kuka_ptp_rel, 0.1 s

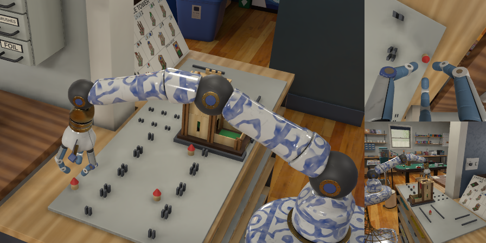R joints -2 59 17 47 -18 67 24, 720 93 90, 16 0 -99, 98 -14 16, 36, tips 0 -26 147, 22 13 147, -23 13 147. Torso joints 529. Base. Camera 63 980 991, 30 -77 -57, -92 -39 4

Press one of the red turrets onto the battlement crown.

PTP_REL {A1 -0.50, A2 1.33, A3 -0.24, A4 -1.44, A5 0.03, A6 0.16, A7 0.63}
GRIP(36.0)
